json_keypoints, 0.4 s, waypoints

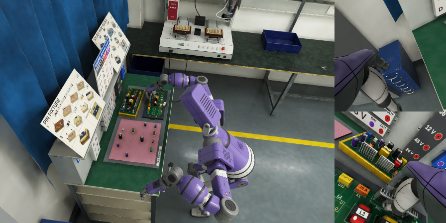R 536 -492 73, 0 0 -100, 100 -4 0, 12, tips 15 32 124, 24 58 125, 7 59 125, -10 44 55. L 420 380 197, 0 0 -100, -97 -26 0, 96, tips 15 12 123, 21 -106 124, 4 -106 125, -13 -107 122. Base. Camera 373 950 1480, 1 -68 -73, -100 -7 6
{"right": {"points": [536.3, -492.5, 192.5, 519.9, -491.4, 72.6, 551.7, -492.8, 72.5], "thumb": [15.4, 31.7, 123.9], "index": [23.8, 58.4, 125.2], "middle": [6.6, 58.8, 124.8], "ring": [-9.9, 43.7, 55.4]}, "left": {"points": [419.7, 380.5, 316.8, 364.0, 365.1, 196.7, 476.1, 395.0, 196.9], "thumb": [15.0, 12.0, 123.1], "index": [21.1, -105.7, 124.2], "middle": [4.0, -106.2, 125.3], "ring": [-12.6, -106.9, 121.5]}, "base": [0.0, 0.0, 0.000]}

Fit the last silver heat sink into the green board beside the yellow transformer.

{"right": {"points": [540.0, -491.6, 190.2, 525.9, -491.5, 70.6, 545.9, -492.4, 69.9], "thumb": [16.3, 41.7, 120.8], "index": [22.7, 52.4, 123.2], "middle": [6.2, 53.9, 122.8], "ring": [-9.9, 43.7, 55.3]}, "left": {"points": [419.7, 380.5, 316.8, 363.9, 365.1, 196.7, 476.0, 395.1, 196.9]}, "base": [0.0, -0.2, 0.000]}
